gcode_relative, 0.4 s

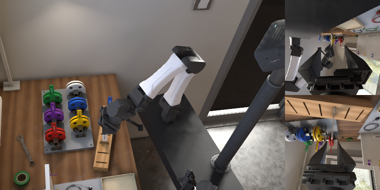R 371 -306 156, 60 -31 -73, 45 89 0, 32. L 210 35 151, 38 -82 -43, 85 49 -18, 75. Camera 686 418 1384, -34 -53 -77, -91 40 13

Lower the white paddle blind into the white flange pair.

T1 G91 G1 X-5.2 Y-3.6 Z-42.1 A-0.4 B1.0 C-0.1 S32.4
